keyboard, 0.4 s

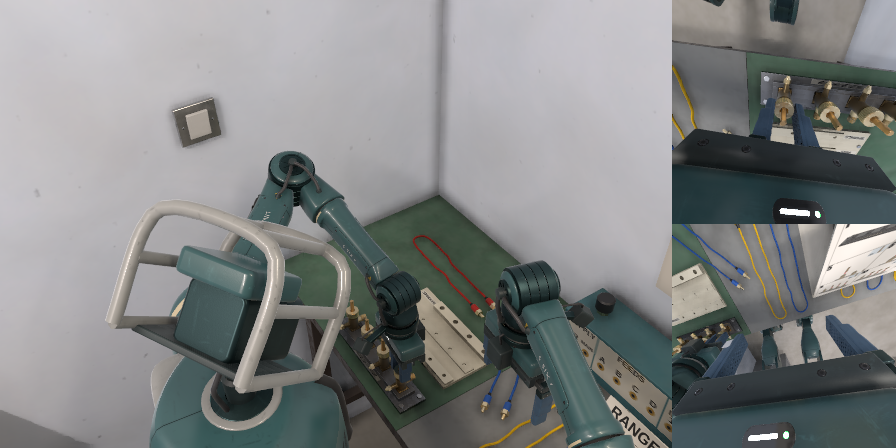R 200 828 594, 0 100 0, 39 0 -92, 110. L 42 1021 780, 0 100 0, -39 0 92, 25. Base. Camera 1096, -5 64 77, 100 8 0

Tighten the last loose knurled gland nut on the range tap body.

L> e47 x11
